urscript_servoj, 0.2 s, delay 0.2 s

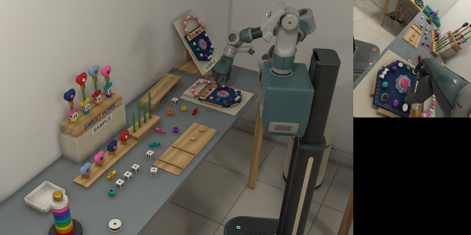R joints 64 122 -87 116 135 -59 -87, 244 -424 75, 1 0 -100, 48 88 1, 27, tips 15 18 108, 16 77 109, 7 44 72, -10 40 64, -22 39 59. Torso joints 623. Base. Camera 273 1409 1155, 9 -82 -57, -99 -11 0
servoj([1.1237, 2.1246, -1.5173, 2.0160, 2.3572, -1.0232, -1.5269])
rq_move(183)
set_thumb([0.015, 0.018, 0.108])
set_index([0.016, 0.077, 0.109])
set_middle([0.007, 0.044, 0.072])
set_ring([-0.010, 0.040, 0.064])
set_little([-0.022, 0.039, 0.059])
set_torso([0.623])
set_base([0.000, 0.000, 0.0000])

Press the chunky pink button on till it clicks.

servoj([1.1459, 2.2807, -1.3655, 2.1137, 2.4052, -1.1647, -1.4540])
rq_move(171)
set_thumb([0.015, 0.015, 0.108])
set_index([0.016, 0.079, 0.109])
set_middle([0.007, 0.043, 0.075])
set_ring([-0.010, 0.040, 0.065])
set_base([0.000, 0.000, 0.0007])
